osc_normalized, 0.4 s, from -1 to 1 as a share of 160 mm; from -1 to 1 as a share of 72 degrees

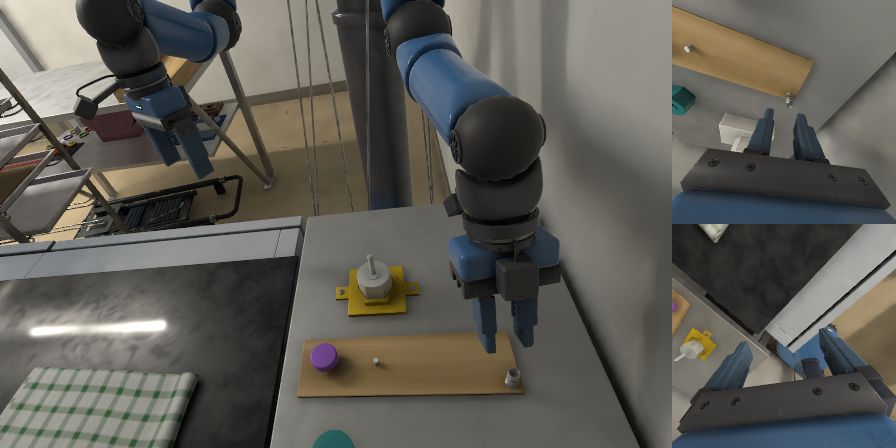R 520 61 201, 6 5 -100, -4 -100 -6, 94. L 507 586 94, 26 23 -94, -67 74 -1, 30. Base. Camera 754 632 510, -50 -54 -68, -59 78 -19

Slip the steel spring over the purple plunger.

[0.000, 0.000, 0.000, 0.000, 0.000, 0.000, -1.00, 0.017, 0.096, -0.173, 0.000, 0.000, 0.000, 0.37, 0.000, 0.000, 0.000]
